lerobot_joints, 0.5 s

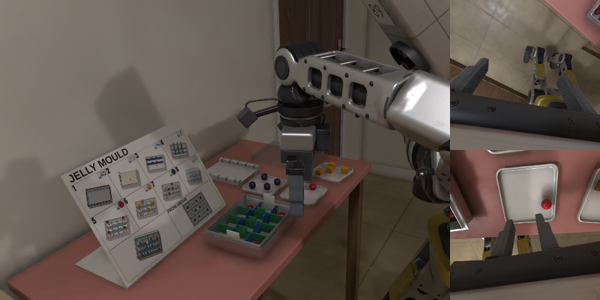R joints 83 68 -89 128 -95 87 71, 339 -251 92, 0 0 -100, -19 -98 0, 34. L joints -4 120 35 123 -49 95 -134, 288 282 315, 0 0 -100, 0 -100 0, 110. Torso joints 400. Base. Camera 211 890 647, 29 -88 -38, -96 -28 -8
{"right_j1.pos": 83.2, "right_j2.pos": 68.3, "right_j3.pos": -88.8, "right_j4.pos": 128.4, "right_j5.pos": -95.2, "right_j6.pos": 87.4, "right_j7.pos": 71.3, "right_grip.pos": 31, "left_j1.pos": -4.1, "left_j2.pos": 119.6, "left_j3.pos": 34.6, "left_j4.pos": 123.2, "left_j5.pos": -49.2, "left_j6.pos": 95.3, "left_j7.pos": -134.5, "left_grip.pos": 100, "t1.pos": 400.4, "forward.pos": 0.0, "left.pos": 0.0, "turn_left.pos": 0.0}

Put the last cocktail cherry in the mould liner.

{"right_j1.pos": 78.8, "right_j2.pos": 77.3, "right_j3.pos": -90.6, "right_j4.pos": 128.9, "right_j5.pos": -99.3, "right_j6.pos": 82.4, "right_j7.pos": 62.7, "right_grip.pos": 31, "left_j1.pos": -4.1, "left_j2.pos": 119.6, "left_j3.pos": 34.6, "left_j4.pos": 123.3, "left_j5.pos": -49.2, "left_j6.pos": 95.3, "left_j7.pos": -134.4, "left_grip.pos": 100, "t1.pos": 400.4, "forward.pos": 0.2, "left.pos": 0.1, "turn_left.pos": 0.0}
